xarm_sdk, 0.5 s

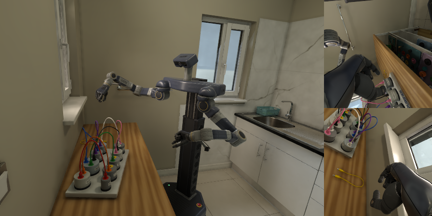R 471 -518 1139, 10 -18 -98, 88 48 0, 11, tips 18 29 106, 17 65 107, 7 44 74, -10 40 66, -21 39 60. L 344 162 981, 60 -58 -55, 69 72 0, 19, tips 15 -23 124, 15 -70 125, 6 -44 74, -10 -40 66, -21 -40 60. Base. Camera 1193 813 1504, -71 -65 -26, -69 73 6
right.set_servo_cartesian([471.0, -518.4, 1138.7, 179.8, 11.9, 118.5])
right.set_gripper_position(97)
right.move_thumb(17.5, 28.5, 106.1)
right.move_index(17.5, 65.3, 107.5)
right.move_middle(6.6, 43.7, 73.9)
right.move_ring(-9.9, 40.2, 66.0)
right.move_little(-21.3, 38.8, 59.9)
left.set_servo_cartesian([343.6, 161.9, 981.3, 179.7, 57.0, 135.7])
left.set_gripper_position(166)
left.move_thumb(14.9, -23.3, 124.4)
left.move_index(15.1, -70.5, 125.4)
left.move_middle(6.5, -43.7, 73.8)
left.move_ring(-9.8, -40.1, 65.9)
left.move_little(-21.3, -39.5, 59.8)
base.move(0.0, 0.0, 0.0)

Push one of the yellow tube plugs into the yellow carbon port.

right.set_servo_cartesian([472.5, -517.9, 1138.3, 179.9, 12.0, 118.6])
right.set_gripper_position(98)
right.move_thumb(17.6, 28.4, 106.0)
right.move_index(17.3, 65.4, 107.5)
right.move_middle(6.5, 43.9, 73.7)
right.move_ring(-10.1, 40.0, 65.5)
right.move_little(-21.1, 38.9, 60.0)
left.set_servo_cartesian([344.8, 162.0, 980.8, 179.8, 56.9, 135.9])
left.set_gripper_position(163)
left.move_thumb(15.1, -22.8, 124.3)
left.move_index(15.0, -70.1, 125.4)
left.move_middle(6.4, -43.0, 73.8)
left.move_ring(-9.9, -40.4, 65.2)
left.move_little(-21.0, -39.3, 59.2)
base.move(-38.6, -82.3, 9.1)
